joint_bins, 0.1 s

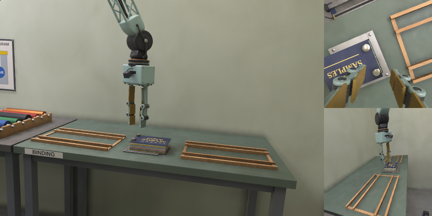R joints 36 36 112 0 31 166, 601 -423 112, 0 -1 -100, 37 93 0, 56. Torso joints 164. Base. Camera -426 -898 369, 93 33 -17, 34 -94 5

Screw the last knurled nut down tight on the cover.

128 121 133 128 129 128 81 128 128 128 128
